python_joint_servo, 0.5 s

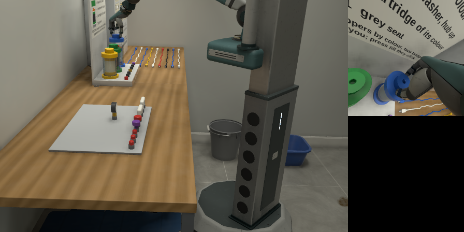R joints -14 56 59 29 0, 787 190 209, -1 0 -100, 97 23 -1, 24, tips 15 19 124, 15 72 125, 7 45 64. Torso joints 727. Base. Camera -827 1379 518, 65 -67 -37, -71 -70 3
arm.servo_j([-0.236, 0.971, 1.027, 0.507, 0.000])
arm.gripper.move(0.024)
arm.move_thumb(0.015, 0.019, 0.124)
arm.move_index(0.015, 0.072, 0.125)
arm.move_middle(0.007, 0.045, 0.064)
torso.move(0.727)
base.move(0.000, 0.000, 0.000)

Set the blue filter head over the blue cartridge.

arm.servo_j([-0.225, 0.993, 1.016, 0.486, -0.003])
arm.gripper.move(0.009)
arm.move_thumb(0.016, 0.037, 0.120)
arm.move_index(0.017, 0.055, 0.121)
arm.move_middle(0.007, 0.044, 0.064)
